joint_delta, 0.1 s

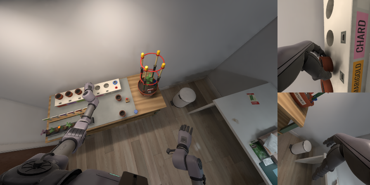R joints -43 22 133 150 47 -160, 281 -314 171, 24 -51 -83, 97 11 21, 96, tips 15 -12 123, 26 105 124, 5 106 125, -16 106 122, -40 102 103. L joints 7 22 54 -42 -27 21, 485 594 92, -1 73 -68, -100 0 1, 52, tips 15 -10 124, 23 -76 125, 5 -78 125, -12 -42 56, -28 -40 51. Torso joints 674. Base. Camera 217 14 924, 39 9 -92, 23 -97 0

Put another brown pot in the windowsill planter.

L500500501502500498501t500501500i500499500m500499500r500501500l500500500 B500500500
